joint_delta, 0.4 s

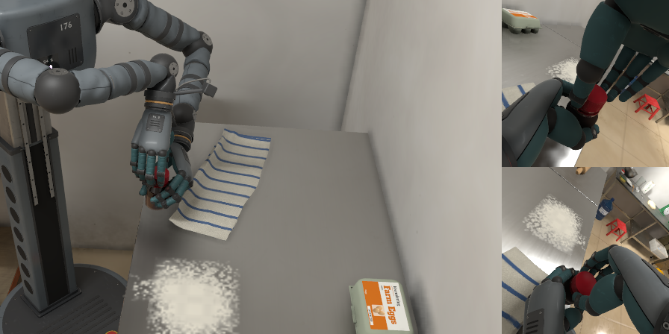R joints 93 -8 -100 89 -107 110 -33, 393 58 130, 0 1 -100, 63 -78 -1, 36, tips 17 24 124, 21 74 126, 3 76 125, -13 70 122, -27 73 110. L joints 15 56 -51 118 32 -14 83, 388 36 72, 1 -87 -50, -100 0 -3, 28, tips 19 -24 123, 25 -65 124, 9 -69 124, -11 -44 56, -22 -42 50. Torso joints 792. Camera 1247 -625 1010, -52 59 -61, 71 70 8

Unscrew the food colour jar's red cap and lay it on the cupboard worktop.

R532662469752321287152485t499520495i499487498m500494499r500500500l500500500 L503504496498504505499485t493457479i498508498m497525487r500500500l500500500
